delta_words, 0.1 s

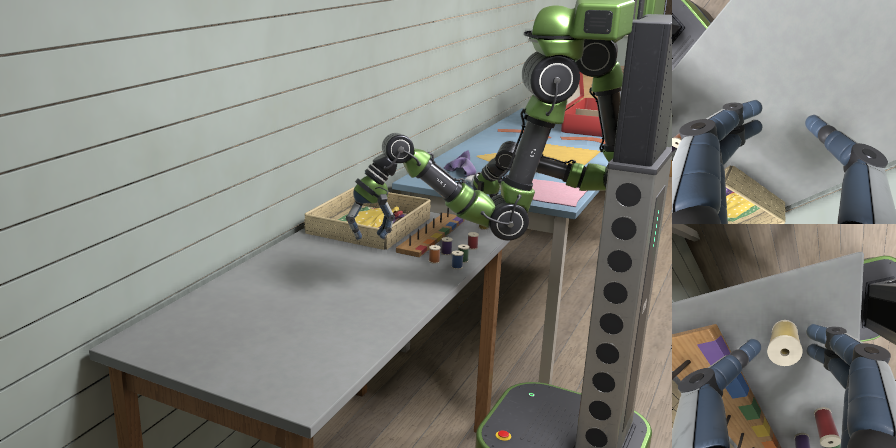R 486 860 2382, 0 100 0, 78 0 -62, 48, tips 0 -33 145, 12 32 146, -12 32 147. L 85 714 1867, 0 100 -1, -96 -1 -28, 45, tips 0 32 145, 12 -31 147, -12 -30 147. Base. Camera 897, 0 35 94, 100 1 0

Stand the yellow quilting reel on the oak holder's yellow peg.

R right 0 close 5t500504500i500496500m500496500 L open 1t500501500i500500499m500500500
